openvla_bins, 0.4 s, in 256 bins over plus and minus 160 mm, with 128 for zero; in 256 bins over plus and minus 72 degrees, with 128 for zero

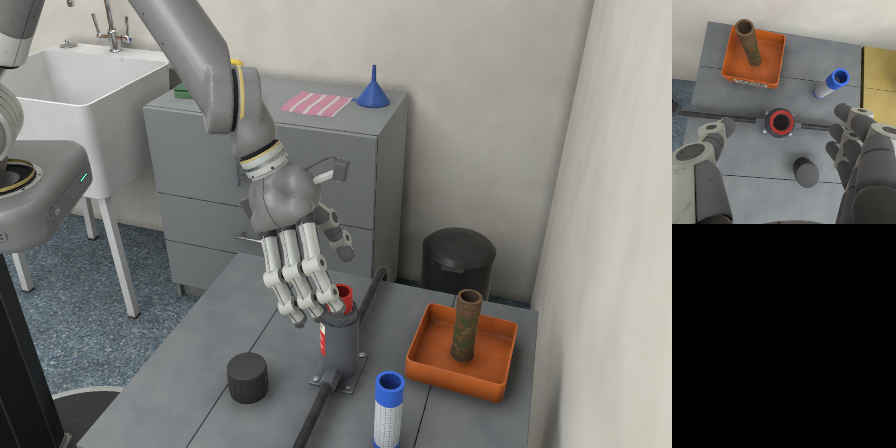R -9 74 866, 45 84 31, -26 46 -85, 130, tips 0 -79 176, 30 75 178, 0 74 178, -30 75 178. Camera 696, 0 -85 -52

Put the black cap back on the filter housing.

90 113 105 112 77 122 172 128 134 128 128 118 128 128 118 128 128 118 128
